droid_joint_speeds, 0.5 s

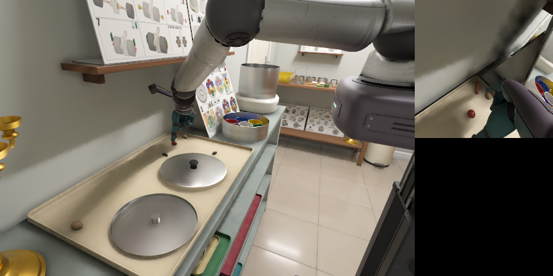R joints -37 89 -59 82 62 24 48, 647 -86 57, 16 6 -99, 33 -94 0, 72, tips 15 -12 123, 15 105 124, 6 44 74, -10 40 66, -21 39 60. Torso joints 864. Base. Camera 199 620 400, 38 -84 -40, -90 -43 4

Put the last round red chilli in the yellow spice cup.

[0.00, 0.15, -0.01, -0.09, 0.06, -0.05, 0.24, 0.58, 0.001, 0.053, -0.028, 0.001, -0.030, 0.001, 0.000, 0.000, 0.000, 0.000, 0.000, 0.000, 0.000, 0.000, 0.000, 0.000, 0.000, 0.000, 0.000]
